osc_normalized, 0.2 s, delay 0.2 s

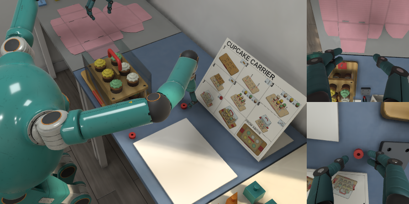R 626 -195 43, 0 1 -100, -16 99 1, 45, tips 0 -31 146, 12 30 147, -12 31 146. L 524 399 201, 0 0 -100, 100 0 0, 74, tips 0 46 145, 12 -45 146, -12 -45 146. Base. Camera 27 -941 1044, 35 59 -73, 86 -52 -1

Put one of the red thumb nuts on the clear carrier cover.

[-0.001, 0.004, -0.012, 0.000, 0.000, 0.000, 0.34, 0.000, -0.026, 0.006, 0.000, 0.021, 0.006, 0.000, 0.015, 0.006, 0.000, 0.000, 0.000, 0.000, 0.000, 0.000, -0.18, 0.000, 0.000, 0.000, 0.000, 0.000, 0.000, 0.000, 0.000, 0.000, 0.000, 0.000, 0.000]
